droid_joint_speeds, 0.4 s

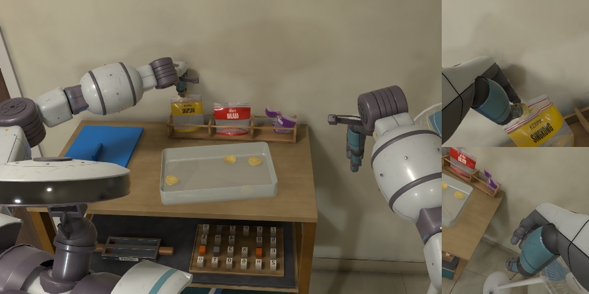R joints 141 74 -85 104 -93 74 -160, 740 -423 228, 0 0 -100, 98 20 0, 31, tips 22 32 153, 30 84 155, 6 83 154. L joints 132 35 -92 76 40 -66 71, 1052 232 160, 35 12 -93, -88 -30 -37, 0, tips 21 -44 153, 25 -65 155, 9 -55 82. Torso joints 288. Camera -256 -485 947, 75 33 -58, 38 -93 -4

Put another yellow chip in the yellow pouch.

[0.00, 0.00, 0.00, 0.00, 0.00, 0.00, 0.00, 0.74, 0.000, 0.000, 0.000, 0.000, 0.000, 0.000, 0.000, 0.000, 0.000, 0.00, 0.00, 0.00, 0.00, 0.00, 0.00, 0.00, 0.87, 0.000, 0.025, 0.000, -0.005, -0.028, -0.001, 0.000, 0.000, 0.021, 0.000]
